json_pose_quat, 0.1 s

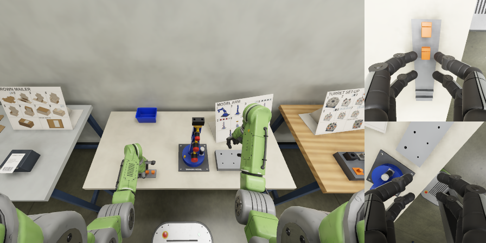R 467 -274 299, -1 0 -100, -78 -63 0, 38, tips 18 -27 146, 18 27 147, -18 26 147, -18 -27 146. L 446 235 52, -1 0 -100, -100 1 1, 26, tips 18 21 147, 18 -21 147, -18 -21 147, -18 21 146. Base. Head 0 52. Camera 109 -1 981, 61 0 -79, -1 -100 0
{"right": {"position": [0.467, -0.274, 0.299], "rotation": [0.001, 0.902, -0.433, -0.004], "gripper": 0.038, "thumb": [0.018, -0.027, 0.146], "index": [0.018, 0.027, 0.147], "middle": [-0.018, 0.026, 0.147], "ring": [-0.018, -0.027, 0.146]}, "left": {"position": [0.446, 0.235, 0.052], "rotation": [0.002, 0.704, -0.710, -0.003], "gripper": 0.026, "thumb": [0.018, 0.021, 0.147], "index": [0.018, -0.021, 0.147], "middle": [-0.018, -0.021, 0.147], "ring": [-0.018, 0.021, 0.146]}, "base": [0.000, 0.000, 0.000], "head": [-0.006, 0.909]}

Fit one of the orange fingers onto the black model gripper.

{"right": {"index": [0.018, 0.028, 0.147], "middle": [-0.018, 0.027, 0.147], "ring": [-0.018, -0.026, 0.147]}, "left": {"position": [0.445, 0.235, 0.038], "rotation": [0.000, 0.705, -0.709, -0.001], "gripper": 0.016, "thumb": [0.018, 0.016, 0.147], "index": [0.018, -0.016, 0.147], "middle": [-0.018, -0.016, 0.147], "ring": [-0.018, 0.016, 0.146]}}
